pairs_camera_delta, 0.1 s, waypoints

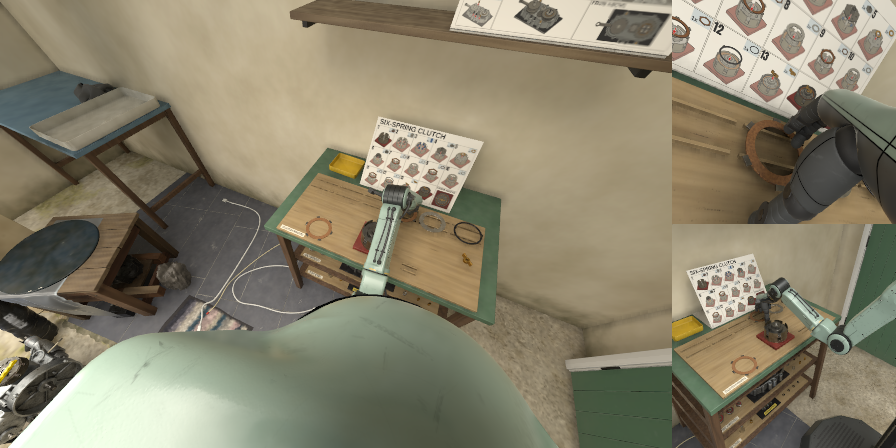R 264 -43 915, 5 54 84, 71 -61 35, 101, tips 22 -5 149, 27 123 150, 7 108 150, -13 48 79. Base. Camera 767, 0 -59 -81

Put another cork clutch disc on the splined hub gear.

position x=-1 y=+0 z=+1 grip=+14 thumb thumb_x=-3 thumb_y=-8 thumb_z=-2 index index_x=+4 index_y=+3 index_z=-1 middle middle_x=+1 middle_y=+18 middle_z=+0 ring ring_x=+0 ring_y=+0 ring_z=-1 | base forward=+0 left=+0 turn_left=+0.0
